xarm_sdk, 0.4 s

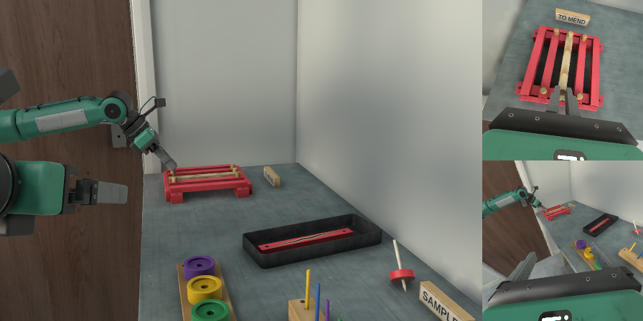R 439 -163 222, 48 79 -37, 86 -51 3, 110. L 652 459 72, 61 -7 -79, -11 -99 0, 11. Base. Camera 479 -686 386, 30 92 -26, 95 -31 -2
right.set_servo_cartesian([439.1, -163.2, 221.7, 175.7, -68.2, 63.3])
right.set_gripper_position(850)
left.set_servo_cartesian([652.1, 458.9, 72.5, -179.8, -38.2, -6.6])
left.set_gripper_position(88)
base.move(0.0, 0.0, 0.0)

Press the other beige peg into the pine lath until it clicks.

right.set_servo_cartesian([439.0, -163.2, 221.7, 175.7, -68.2, 63.3])
left.set_servo_cartesian([654.1, 458.7, 67.2, -180.0, -36.3, -6.6])
left.set_gripper_position(0)
